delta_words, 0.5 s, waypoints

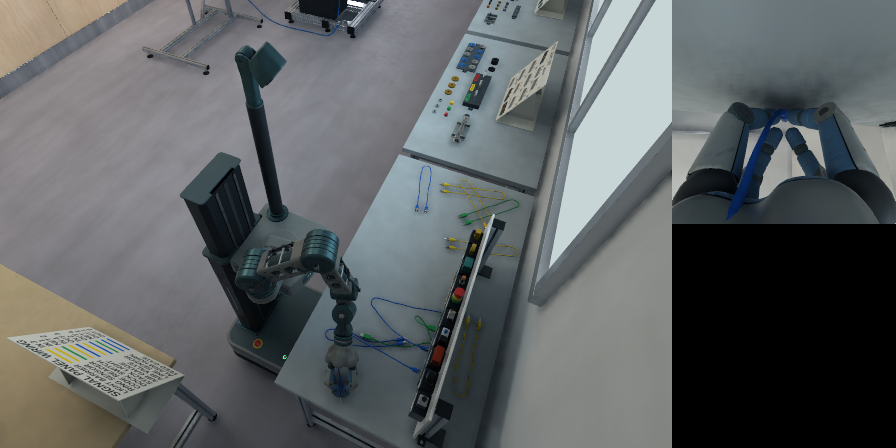R 2 1357 331, -5 67 -74, 67 -52 -52, 17, tips 0 -19 157, 20 0 157, 0 16 155, -16 0 155. Base. Camera 1385, -1 81 59, 100 1 0

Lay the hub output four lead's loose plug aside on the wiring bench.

R right 0 open 9t500495500i506500500m500505500r495500500 B500500500
